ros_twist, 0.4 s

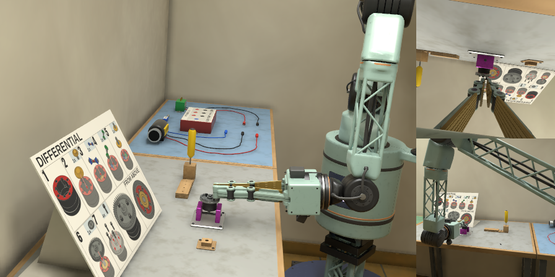R 847 -2 91, 57 -82 -10, 82 57 0, 5. Base. Camera 1839 758 584, -74 -61 -28, -65 76 7

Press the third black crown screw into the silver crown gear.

twist: {linear: {x: 0.000, y: 0.000, z: -0.005}, angular: {x: 0.00, y: 0.00, z: 0.00}}
gripper: {position: 0.000}
cmd_vel: {linear: {x: 0.000, y: 0.000}, angular: {z: 0.000}}
